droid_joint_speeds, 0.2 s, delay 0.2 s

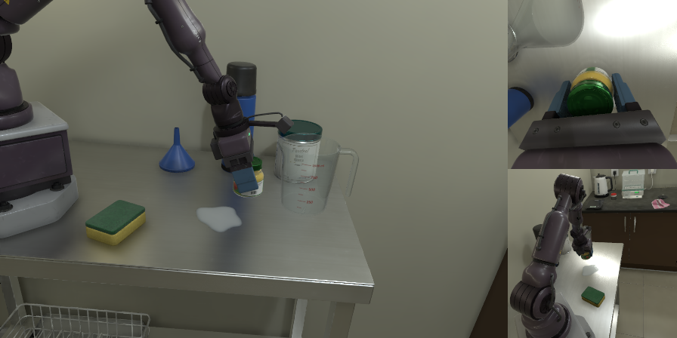R joints -33 49 22 105 -64 18 58, 302 356 943, 23 24 -94, 72 -69 0, 59. Camera 804 -130 1292, -64 64 -43, 68 73 7

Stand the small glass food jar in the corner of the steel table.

[0.28, 0.50, 0.27, -0.95, 0.33, 0.48, -0.73, 0.49]
